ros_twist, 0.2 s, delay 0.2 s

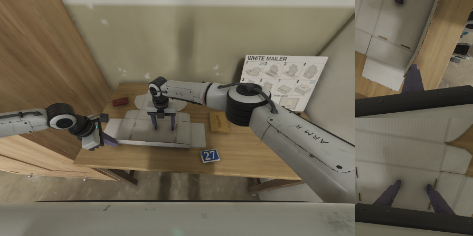R 495 72 15, -6 1 -100, -7 -100 0, 80. L 388 302 35, 13 -13 -98, -90 -44 -6, 0. Base. Head 0 53. Camera 141 -1 559, 61 0 -79, 0 -100 0

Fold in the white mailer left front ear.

right_twist: {linear: {x: 0.000, y: 0.000, z: 0.000}, angular: {x: 0.00, y: 0.00, z: 0.00}}
right_gripper: {position: 0.080}
left_twist: {linear: {x: 0.089, y: -0.096, z: 0.012}, angular: {x: -0.19, y: 0.39, z: 0.56}}
left_gripper: {position: 0.000}
cmd_vel: {linear: {x: 0.000, y: 0.000}, angular: {z: 0.00}}
head: {pan: 0.00, tilt: 0.00}
